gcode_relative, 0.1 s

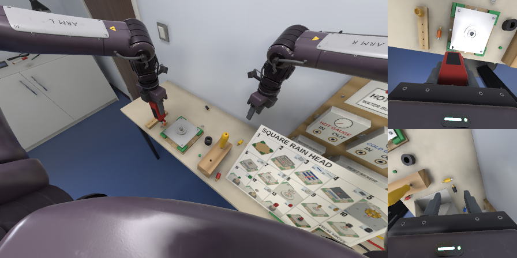R 554 -188 210, 0 -1 -100, 67 -74 0, 50. L 505 236 219, -1 0 -100, -45 -90 0, 42. Base. Camera 130 12 635, 57 9 -81, 16 -99 0

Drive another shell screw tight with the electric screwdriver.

T2 G91 G1 X0.0 Y0.0 Z0.0 A0.0 B0.0 C0.0 S31.7
